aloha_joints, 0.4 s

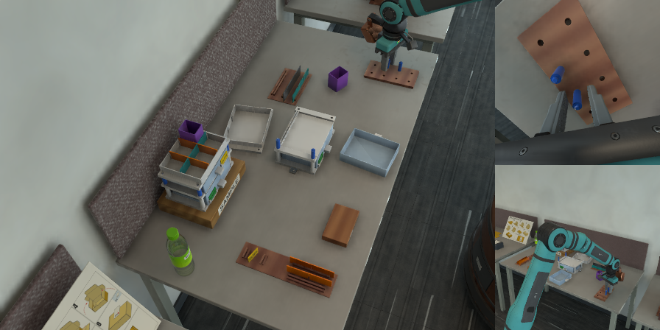R joints -2 20 106 0 53 2, 777 29 666, 0 0 -100, -1 100 0, 30. Camera 94 1246 1860, 48 -39 -78, -70 -71 -8
[-0.042, 0.350, 1.857, -0.005, 0.931, 0.035, 0.27]

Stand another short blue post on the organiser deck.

[-0.039, 0.350, 1.858, 0.006, 0.931, 0.034, 0.01]
